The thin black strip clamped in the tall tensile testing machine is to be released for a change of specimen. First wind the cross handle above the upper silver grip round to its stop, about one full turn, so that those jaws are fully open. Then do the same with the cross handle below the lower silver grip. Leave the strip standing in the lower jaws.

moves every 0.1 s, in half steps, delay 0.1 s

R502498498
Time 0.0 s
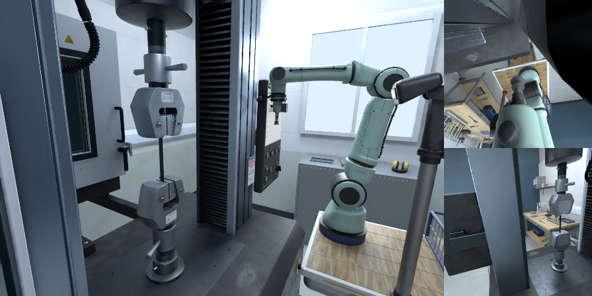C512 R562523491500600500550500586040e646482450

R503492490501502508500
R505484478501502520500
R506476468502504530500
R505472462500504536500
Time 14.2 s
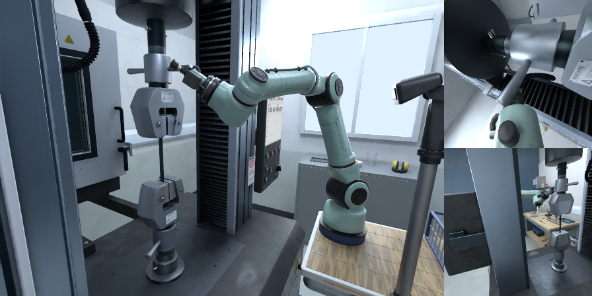C512 R470477397416446507448583520040e589489444

R506496504502498500500
R509494507504498500500
R511494511504498500500
R511492511504498500500
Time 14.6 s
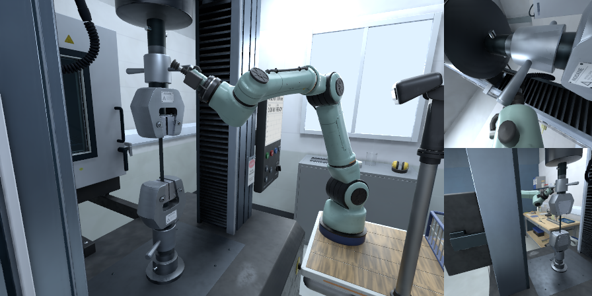C512 R471477398416445505447582521040e590488445

R509492511504498500500
R509494511
R509494513502498500500
R509492517504498502500
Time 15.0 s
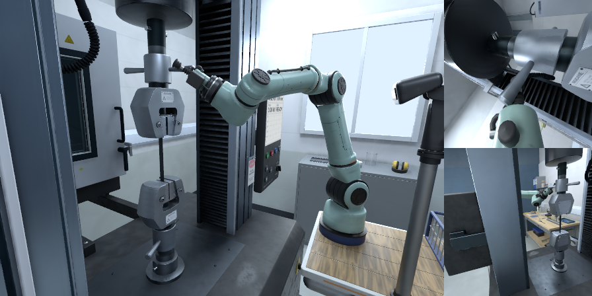C512 R472476399416445503447582522040e592487446

R504496502500500500500
hold
R504498502502498500500
hold
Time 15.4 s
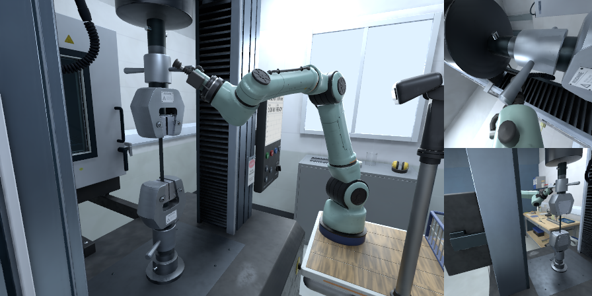C512 R472476399417445503447582522040e592487446

hold
R504496504
R504500500
R509508489
R523520484
R545532489502500500500
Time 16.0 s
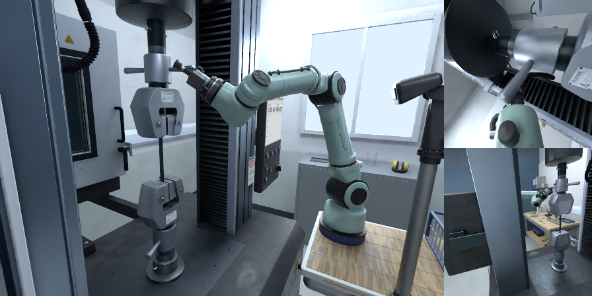C512 R473478398417445502447582523040e592487445

R554532494
R536522496504500500500
R512524501510500495500
R499542508517498491500
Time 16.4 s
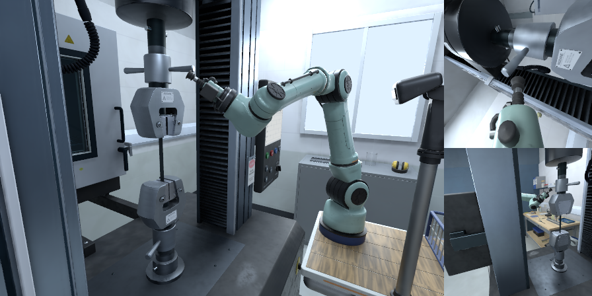C512 R481484397416445501447581525040e597486446

R497566516523498488500
R500586524529500484500
R504596528531500482500
R508598530533500480500
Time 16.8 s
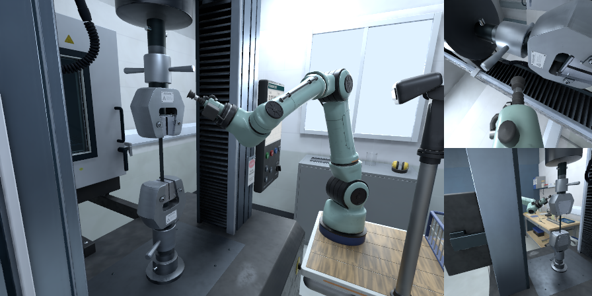C512 R481501401411455490456580540040e599485448

R508598530533500480500
R508598530533500480500
R510598529533498480500
R510594529533498480500
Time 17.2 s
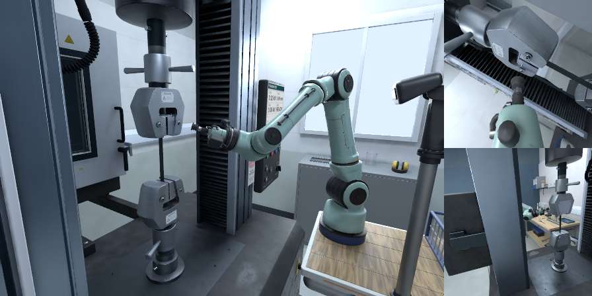C512 R482523407406473481467573559040e599485450

R508592530533500480500
R506594528533500480500
R506592528533500480500
R506588528533500480500
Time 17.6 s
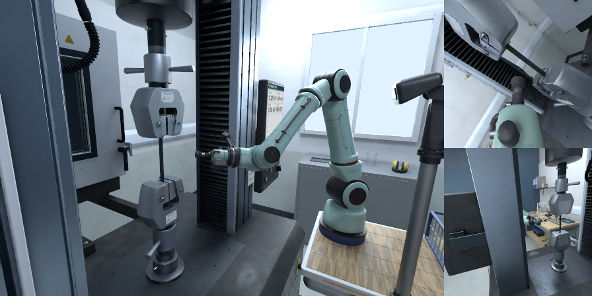C512 R483544414403493476477561576040e596486450

R504586528533500480500
R504586526533500482500
R502582526533500482500
R500580524535500480500
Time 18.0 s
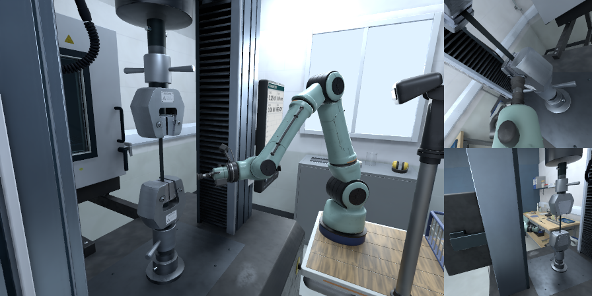C512 R484564420404514477485543589040e590488450

R498576524535502482500
R495574522533502482500
R493570522533502482500
R489564521535502482500
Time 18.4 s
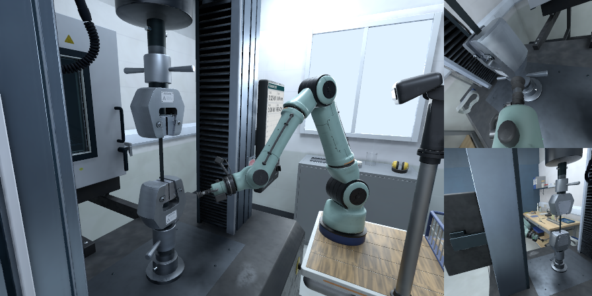C512 R482581425407532484490520597040e582491447

R487556517533504484500
R487542511527504486500
R490524507519502491500
R496508502
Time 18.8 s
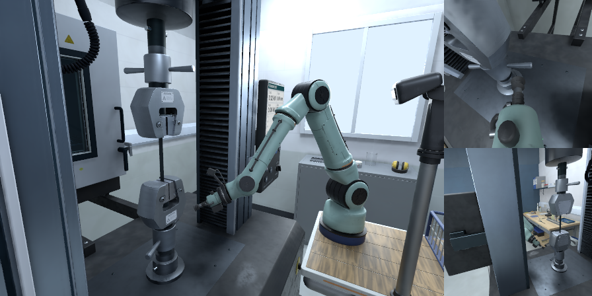C512 R479593429411545495493499600040e577495442

hold
hold
R488500503502500500500
R472506506504498500500
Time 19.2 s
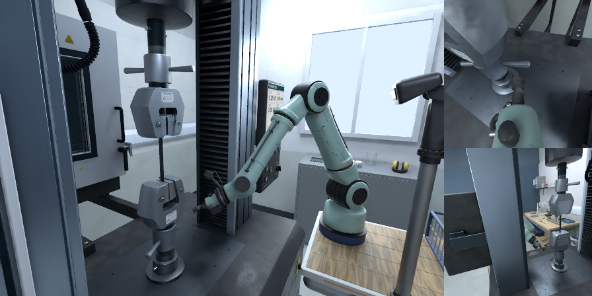C512 R478593429411546496493496600040e576496441

R452510507506494500500
R438510508506492500500
R433512511508490501500
R435510510510488501500
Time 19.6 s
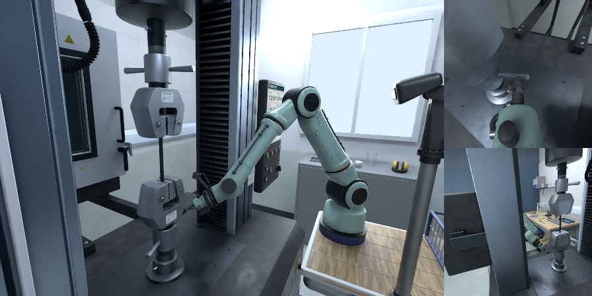C512 R465596431412546493488491599040e567501442

R434514504510484501500
R436520498510480503500
R455526491508484503500
R481528485504492502500
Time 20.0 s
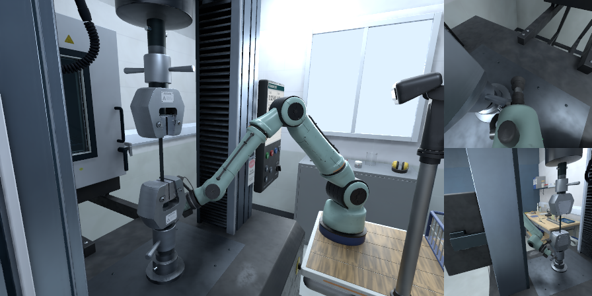C512 R451601431413546486476483596040e557509444

R509520491498504500500
R534510496492514499500
R560502492486522499500
R577498481480526497500
